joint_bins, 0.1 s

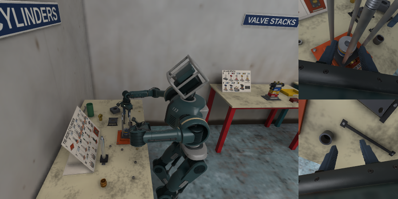R joints 38 61 -36 100 -111 99 -18, 438 -381 82, 0 0 -100, 70 -71 0, 52. L joints 89 5 -119 111 10 -56 -78, 416 -145 104, 60 -60 -53, -71 -71 -1, 51. Torso joints 392. Base. Camera 395 924 967, -11 -87 -48, -99 9 5

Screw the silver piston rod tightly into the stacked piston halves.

128 128 128 128 128 128 128 121 133 134 130 145 132 118 129 119 128 128 128 128
